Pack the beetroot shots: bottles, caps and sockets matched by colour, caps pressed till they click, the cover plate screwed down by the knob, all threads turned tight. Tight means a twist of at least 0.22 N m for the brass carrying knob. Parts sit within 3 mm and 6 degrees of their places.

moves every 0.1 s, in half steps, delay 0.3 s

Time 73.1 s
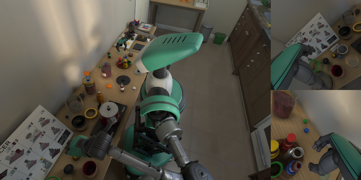C549 R477715574500600499401500485040t514519624i524574625m506574625r490540566l479539559e561661525 L459661306500600500592500460096t515512623i521394624m504394625r487393622l472396602e556640274

R418516527503530499500
R429516525502526501500
R449520520502518501500
R466522514502512501500
R484514507
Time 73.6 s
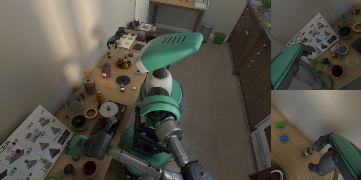C549 R451717582501600499401501516040t514519624i524574625m506574625r490540566l479539559e535654527 L459661306500600500592500460096t515512623i521394624m504394625r487393622l472396602e556640274

R495504502
R502500501502502501500
R500500500
hold
hold
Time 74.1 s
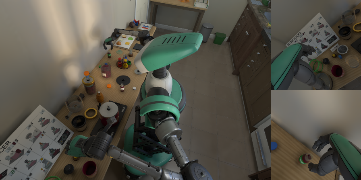C549 R445721584500600499403500523040t514519624i524574625m506574625r490540566l479539559e528654526 L459661306500600500592500460096t515512623i521394624m504394625r487393622l472396602e556640274

R500508500
R500518500t501503500i500497500m500498500
R498524499i499499500m500499500
R498524499t501508499i499496499m500497499r500500499l500500499
R501522498t500503500i500497500m500497500r500501500l500500501
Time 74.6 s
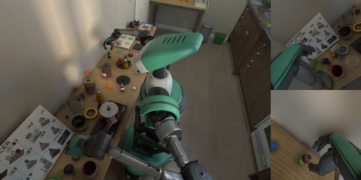C549 R445722584500600500403500524040t514519624i524574625m506574625r490540566l479539559e528655526 L459661306500600500592500460096t515512623i521394624m504394625r487393622l472396602e556640274

R501520498t500504500i500497500r500500499l501500500
R500512500t500499501i500500501m501500501r500500501l500500501
Rt500502500i500499500m500499500r500499500
Rt500499500i501500500r500500501
Rt500502500i500497500m500497500
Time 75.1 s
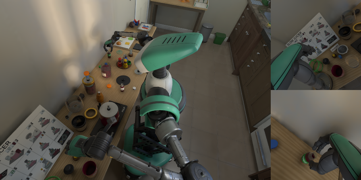C549 R445727584500600500403500524030t515525624i524570625m506570625r490540566l479539559e527656525 L459661306500600500592500460096t515512623i521394624m504394625r487393622l472396602e556640274

Rt500507500i500492500m500492500
Rt500511500i500488500m500489500
Rt500504500i500496500m500497500
Rt500504499i499498499m500499499r500500499l501500499
Rt501511496i499496498m500497498r500500497l501500497
R500496500t502516494i499493497m500493497
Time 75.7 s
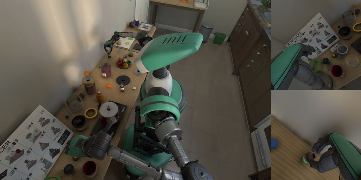C549 R445728584500600500403500524018t515531624i524563626m506563625r490540567l478539560e526656525 L459661306500600500592500460096t515512623i521394624m504394625r487393622l472396602e556640274

R500480500t502514495i499492497r500500497
R503460499t501514496i498491497m500493497r500500497l501500497
R511446494500504500500t501513496
R523438486500508500500r500500497
R547438476498516499500r500500497l500500498
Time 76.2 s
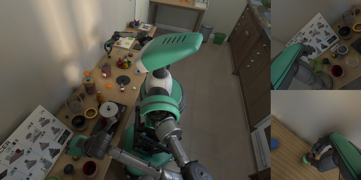C549 R444727584500600500403500524014t515534623i524563625m506562625r490540564l479539557e527656525 L459661306500600500592500460096t515512623i521394624m504394625r487393622l472396602e556640274

R566440466498524499500
R579442461500530500500r500501497l500501498e620536493
R581438460500530500500e609542482
R581438460500532500500
R581438460500532500500r500501499l500501499
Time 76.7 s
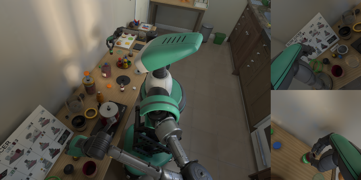C549 R453712580500600499406500534014t515533624i524562625m506562624r490540559l479539554e546656527 L459661306500600500592500460096t515512623i521394624m504394625r487393622l472396602e556640274

R584442459499532497500
R586446460499530497500
R587474458499532497500r499501499l500501499
R587510458498532499500e570522455
R571554464496526498500e562528454
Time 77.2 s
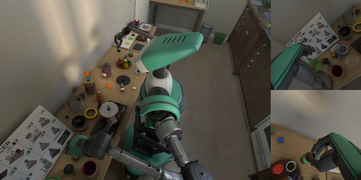C549 R475697570499600500420499560014t515533624i524562625m506562624r490541557l479541552e571664521 L459661306500600500592500460096t515512623i521394624m504394625r487393622l472396602e556640274

R549582475496518498500r500502499e546524461
R533592483499510497500e534514469
R522582488499508497500e524508478
R516564492e515508485
R509546495
